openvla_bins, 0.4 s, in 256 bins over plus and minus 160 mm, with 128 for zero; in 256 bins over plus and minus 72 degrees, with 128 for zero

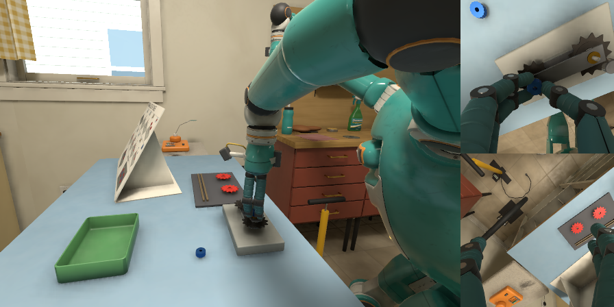R 168 -253 869, -3 97 26, -42 22 -88, 126, tips 0 -75 146, 12 74 147, -12 74 147. L 56 119 502, -3 96 27, 30 -24 92, 8, tips 0 13 145, 12 -12 147, -12 -12 146. Base. Camera 318, 3 -97 -26

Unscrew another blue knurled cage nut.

128 128 128 128 128 128 255 128 128 128 128 128 128 128 128 128 126 128 128 131 41 104 0 128 128 128 128 128 128 128 128 128 128 128 128
